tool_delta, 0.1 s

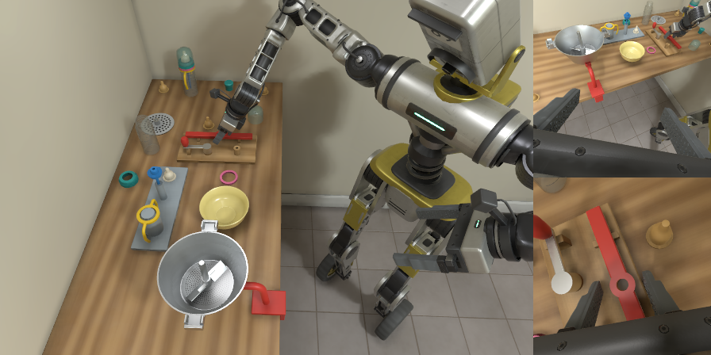R -155 860 910, -48 87 10, 21 1 98, 55. L 258 545 327, -68 62 39, 56 10 82, 110. Camera 896, 1 77 64, 100 -1 0

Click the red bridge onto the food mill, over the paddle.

R500501500500500500460 L500500500
